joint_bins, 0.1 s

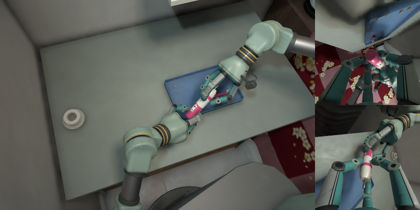R joints 53 64 -64 104 -80 77 150, 414 -208 957, -11 77 -62, 87 38 32, 28, tips 0 -21 147, 16 10 147, -22 13 147. L joints 21 5 -37 111 82 -85 -97, 389 -151 918, 5 -89 -45, 99 10 -7, 14, tips 0 36 146, 2 -2 144, -6 -2 146. Torso joints 408. Camera 228 127 1616, 34 -26 -91, -54 -84 4

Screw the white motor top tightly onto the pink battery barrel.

128 128 128 128 128 128 128 45 128 128 128 127 126 128 128 128 128 128 128 128 128 128 128 128 48 128 128 128 128 128 128 128 128 128 128
